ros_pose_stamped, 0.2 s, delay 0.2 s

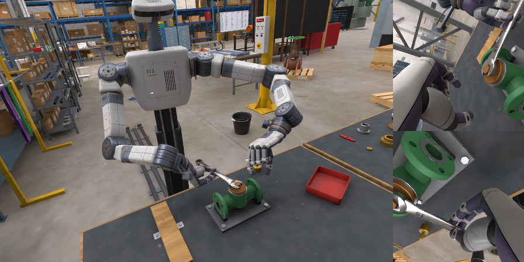R 497 115 978, -31 93 -18, 4 -17 -98, 0, tips 14 40 124, 24 54 126, 6 55 125, -10 43 56, -22 42 51. L 618 243 1037, 47 -23 -85, -4 96 -28, 28, tips 15 -17 125, 15 -76 125, 6 -43 74, -10 -40 66, -22 -39 59. Base. Camera 1121 -58 1492, -87 17 -45, 24 97 -9
right_pose: {position: {x: 0.4969, y: 0.1153, z: 0.9776}, orientation: {x: -0.759, y: -0.116, z: 0.107, w: 0.632}}
right_gripper: {position: 0.0000}
right_thumb: {thumb_x: 0.0143, thumb_y: 0.0401, thumb_z: 0.1236}
right_index: {index_x: 0.0241, index_y: 0.0539, index_z: 0.1256}
right_middle: {middle_x: 0.0056, middle_y: 0.0547, middle_z: 0.1248}
right_ring: {ring_x: -0.0099, ring_y: 0.0433, ring_z: 0.0560}
right_little: {little_x: -0.0219, little_y: 0.0415, little_z: 0.0508}
left_pose: {position: {x: 0.6182, y: 0.2425, z: 1.0371}, orientation: {x: -0.054, y: 0.961, z: -0.132, w: 0.236}}
left_gripper: {position: 0.0276}
left_thumb: {thumb_x: 0.0153, thumb_y: -0.0174, thumb_z: 0.1246}
left_index: {index_x: 0.0152, index_y: -0.0765, index_z: 0.1254}
left_middle: {middle_x: 0.0062, middle_y: -0.0434, middle_z: 0.0742}
left_ring: {ring_x: -0.0100, ring_y: -0.0399, ring_z: 0.0660}
left_little: {little_x: -0.0217, little_y: -0.0393, little_z: 0.0593}
base: {forward: 0.0000, left: 0.0000, turn_left: 0.000}

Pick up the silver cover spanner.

right_pose: {position: {x: 0.5035, y: 0.1054, z: 0.9785}, orientation: {x: -0.752, y: -0.156, z: 0.137, w: 0.626}}
right_thumb: {thumb_x: 0.0214, thumb_y: 0.0831, thumb_z: 0.0966}
right_index: {index_x: 0.0171, index_y: 0.0279, index_z: 0.1106}
right_middle: {middle_x: 0.0047, middle_y: 0.0328, middle_z: 0.1106}
right_ring: {ring_x: -0.0100, ring_y: 0.0431, ring_z: 0.0559}
right_little: {little_x: -0.0213, little_y: 0.0416, little_z: 0.0515}
left_pose: {position: {x: 0.6181, y: 0.2424, z: 1.0373}, orientation: {x: -0.054, y: 0.961, z: -0.133, w: 0.236}}
left_gripper: {position: 0.0274}
left_thumb: {thumb_x: 0.0153, thumb_y: -0.0170, thumb_z: 0.1246}
left_index: {index_x: 0.0152, index_y: -0.0764, index_z: 0.1254}
left_middle: {middle_x: 0.0063, middle_y: -0.0435, middle_z: 0.0741}
left_ring: {ring_x: -0.0101, ring_y: -0.0400, ring_z: 0.0659}
left_little: {little_x: -0.0215, little_y: -0.0393, little_z: 0.0593}
base: {forward: -0.0002, left: 0.0000, turn_left: 0.000}
